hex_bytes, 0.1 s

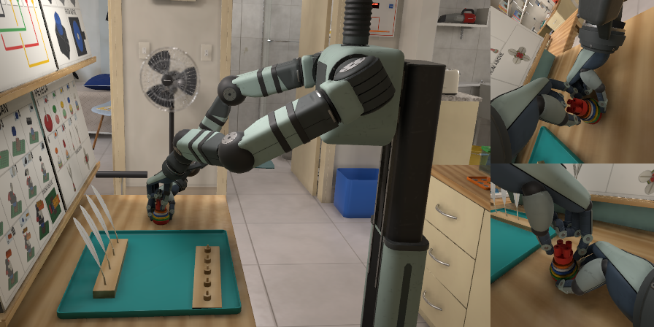R -223 550 1373, 15 70 -70, -98 0 -21, 24, tips 12 14 104, 12 65 105, 6 38 53, -9 37 47. L -222 508 1364, -1 100 0, 86 1 -51, 11, tips -2 -23 105, 25 -56 106, 6 -38 58, -9 -35 52. Base. Camera 1364, 1 27 96, 100 -4 0

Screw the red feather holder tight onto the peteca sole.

800800800800800800E0C800800800800800800800800800800800800800800800800800800C2A8237FE8047E2806800800800800800800800800800800
